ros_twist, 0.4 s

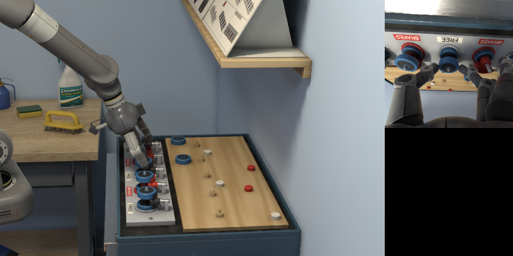R 494 -33 75, 38 -14 -91, 36 93 1, 46, tips 0 -36 176, 30 114 165, 0 33 178, -30 114 165. Base. Camera -168 -1582 799, 44 83 -35, 89 -46 2

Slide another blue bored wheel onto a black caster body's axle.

twist: {linear: {x: -0.001, y: -0.001, z: 0.012}, angular: {x: 0.00, y: 0.00, z: 0.00}}
gripper: {position: 0.049}
thumb: {thumb_x: 0.000, thumb_y: -0.012, thumb_z: 0.002}
index: {index_x: 0.000, index_y: 0.002, index_z: -0.002}
middle: {middle_x: 0.000, middle_y: 0.013, middle_z: 0.002}
ring: {ring_x: 0.000, ring_y: 0.000, ring_z: 0.000}
cmd_vel: {linear: {x: 0.000, y: 0.000}, angular: {z: 0.000}}
